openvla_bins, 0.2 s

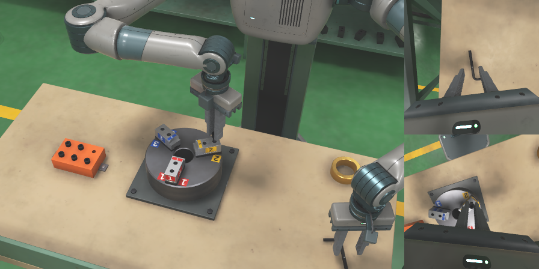R 33 -5 1327, 1 66 75, 73 51 -46, 16. L 351 275 1217, 1 67 74, -100 2 0, 44. Base. Camera 1137, -1 -67 -75

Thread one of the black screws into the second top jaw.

128 133 133 129 139 141 0 128 128 128 128 128 128 87 128 128 128
